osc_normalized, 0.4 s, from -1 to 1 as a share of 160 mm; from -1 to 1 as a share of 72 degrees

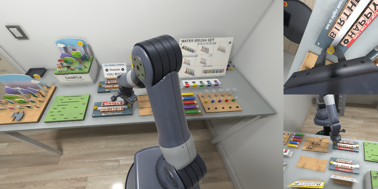R 443 202 44, 0 -1 -100, 65 76 -1, 34. Base. Camera 17 149 685, 62 -5 -78, -7 -100 0

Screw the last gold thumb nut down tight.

[-0.192, -0.098, 0.327, 0.004, 0.000, 0.002, 0.28, 0.000, 0.000, 0.000]
